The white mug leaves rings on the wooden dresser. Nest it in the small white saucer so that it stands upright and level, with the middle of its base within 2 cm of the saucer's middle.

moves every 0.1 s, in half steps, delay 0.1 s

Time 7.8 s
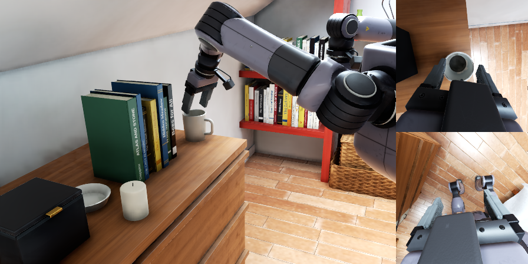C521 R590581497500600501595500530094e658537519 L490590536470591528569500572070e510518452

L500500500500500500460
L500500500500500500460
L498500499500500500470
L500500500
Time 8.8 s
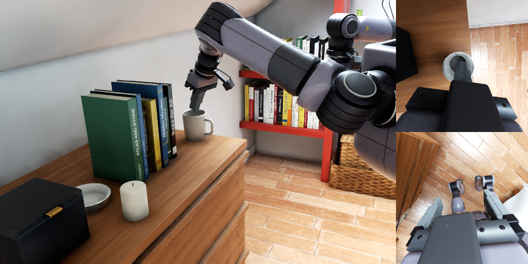C521 R590581497500600501595500530094e658537519 L490590536470591528569500573000e510518452

L500500500500500500540
L500500500500500500540
L500500500500500500540
L500500500500500500536
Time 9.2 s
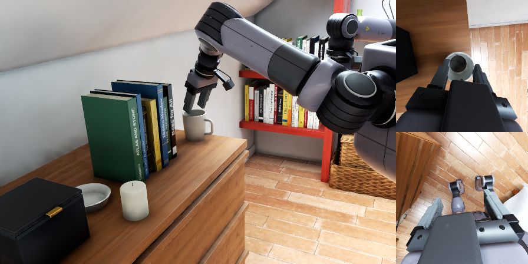C521 R590581497500600501595500530094e658537519 L490590536470591528569500573058e510518452

hold
hold
hold
L494508500500498500500
L487518500
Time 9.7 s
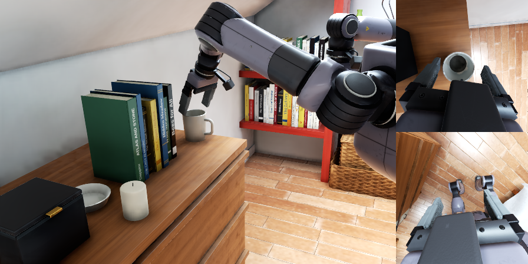C521 R590581497500600501595500530094e658537519 L490590536470591528569500573094e510518452

L487532500499498497500
L494542500
L500546500500498500500
L500544500
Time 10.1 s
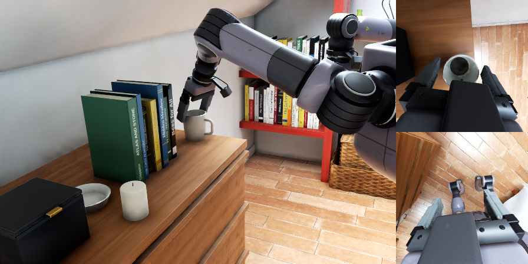C521 R590581497500600501595500530094e658537519 L488597536471592527568500574094e510521454

L500534500
L500524500500500500460
L502514501500502500460
L502508501500502500460
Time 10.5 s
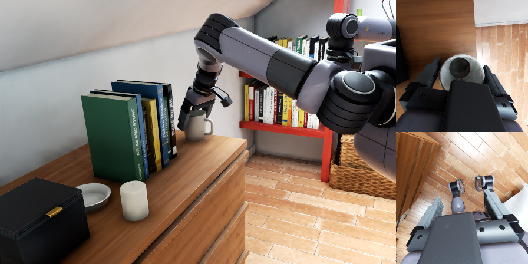C521 R590581497500600501595500530094e658537519 L488604536470591527567500574094e510524455

L500502500500500500500
L500500500500500500460
L500500500500500500490
L500500500500500500490
L500500500500500500490
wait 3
L500486500
L500470500500498500500
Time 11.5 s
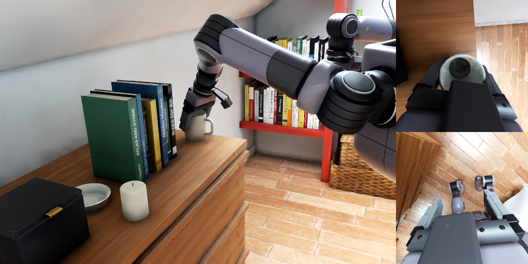C521 R590581497500600501595500530094e658537519 L488604536470591527568500574079e510525455

L500446500500492500500
L501434498500488500500
L501440498500488500500
L500456500500492500500
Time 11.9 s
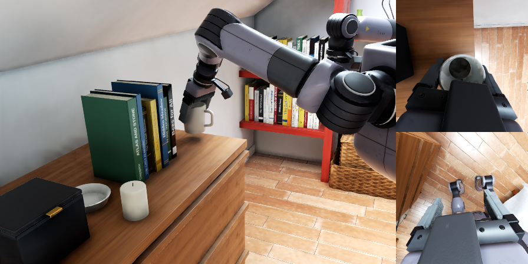C521 R590581497500600501595500530094e658537519 L488595536469591526564500577079e511521454

L500478500500494500500e499498497
L500492500
hold
L500498500
